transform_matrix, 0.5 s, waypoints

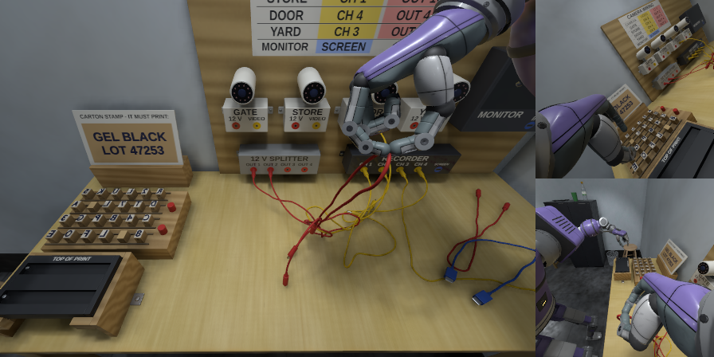R 365 -124 370, -52 1 -85, 30 94 -17, 0, tips 18 38 107, 19 51 109, 6 45 62, -10 43 56. L 381 460 222, 35 -14 -93, -86 35 -38, 17, tips 15 -24 124, 16 -69 125, 6 -43 74, -10 -40 66. Base. Head 0 43. Camera 177 0 515, 74 0 -68, 0 -100 0
right matrix: -0.799 0.296 -0.524 0.365 0.343 0.939 0.007 -0.124 0.494 -0.174 -0.852 0.370; gripper: 0.000; thumb: 0.018 0.038 0.107; index: 0.019 0.051 0.109; middle: 0.006 0.045 0.062; ring: -0.010 0.043 0.056
left matrix: -0.380 -0.856 0.350 0.381 -0.925 0.353 -0.139 0.460 -0.004 -0.377 -0.926 0.222; gripper: 0.017; thumb: 0.015 -0.024 0.124; index: 0.016 -0.069 0.125; middle: 0.006 -0.043 0.074; ring: -0.010 -0.040 0.066
base: 0.000 0.000 0.000
head: -0.001 0.742

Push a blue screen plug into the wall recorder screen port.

right thumb: 0.020 0.053 0.098; index: 0.023 0.037 0.097; middle: 0.006 0.045 0.063
left thumb: 0.015 -0.025 0.124; index: 0.015 -0.069 0.125; ring: -0.010 -0.040 0.067
